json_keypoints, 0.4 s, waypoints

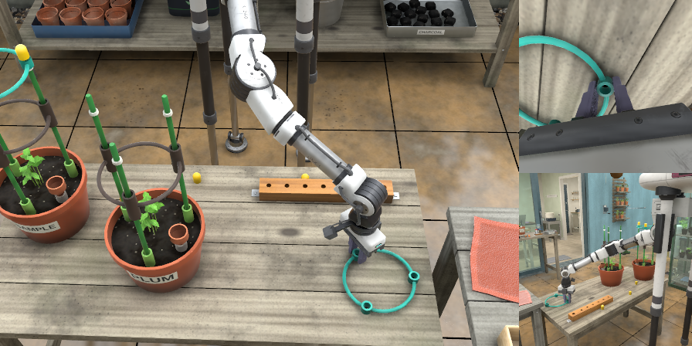R 723 384 15, 0 0 -100, -72 -69 0, 24. Base. Camera 1510 331 1218, -63 -15 -76, -20 98 -3
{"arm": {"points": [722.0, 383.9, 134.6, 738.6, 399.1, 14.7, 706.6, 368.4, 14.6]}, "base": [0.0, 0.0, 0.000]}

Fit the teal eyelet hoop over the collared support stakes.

{"arm": {"points": [722.0, 383.9, 150.1, 734.9, 395.5, 30.2, 710.3, 372.0, 30.1]}}
